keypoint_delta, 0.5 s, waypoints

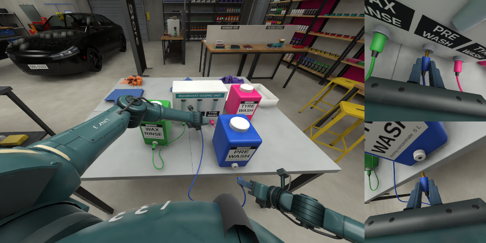R 259 543 213, -38 69 62, 87 50 -2, 17. L 102 534 569, 17 75 63, 97 -25 3, 17. Base. Head 18 42. Camera 587, 0 67 74, 100 0 0

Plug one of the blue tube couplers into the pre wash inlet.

R500500500514508500485491500 L500501507485503500517495501 B500500500
